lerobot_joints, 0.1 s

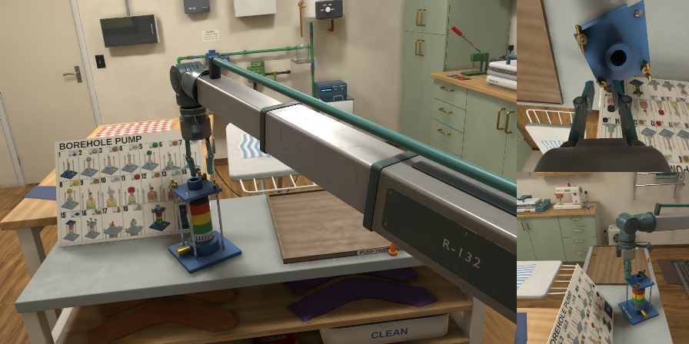R joints -28 99 236 236 0 -99 -160, 860 438 213, 0 0 -100, -14 99 0, 29. Torso joints 663. Camera -205 356 581, 94 -5 -35, -9 -99 -8
{"j1.pos": -28.4, "j2.pos": 99.1, "j3.pos": 236.4, "j4.pos": 236.4, "j5.pos": -0.1, "j6.pos": -99.3, "j7.pos": -159.6, "grip.pos": 30, "t1.pos": 663.5}

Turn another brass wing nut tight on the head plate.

{"j1.pos": -28.4, "j2.pos": 99.1, "j3.pos": 236.5, "j4.pos": 236.5, "j5.pos": 0.0, "j6.pos": -99.3, "j7.pos": -127.2, "grip.pos": 10, "t1.pos": 663.5}
